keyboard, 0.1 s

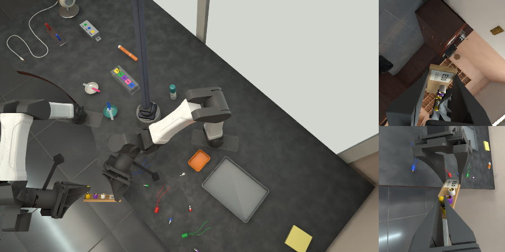R -335 904 128, 75 66 1, 60 -67 -44, 9. L -241 957 109, -52 31 -80, 26 -84 -49, 43. Camera 1896, 0 93 36, 100 0 0

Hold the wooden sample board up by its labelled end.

R> s1 x2 L> x5
